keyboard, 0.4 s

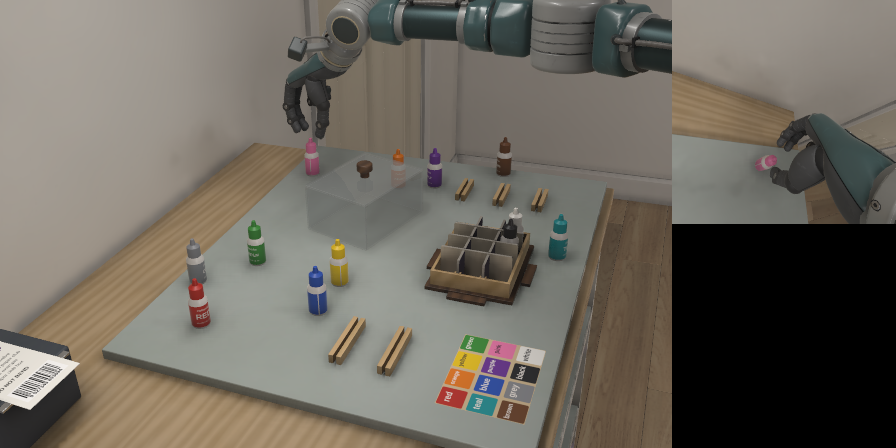R -67 495 1235, 0 100 -1, -68 0 73, 33, tips 15 23 124, 24 70 125, 7 71 126, -10 40 66, -21 39 60. Base. Camera 596, -2 48 87, 100 5 0

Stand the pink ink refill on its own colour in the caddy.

> d1 f15 s2 e1 x18 thumb 0 11 0 index 0 -11 0 middle 0 -11 0
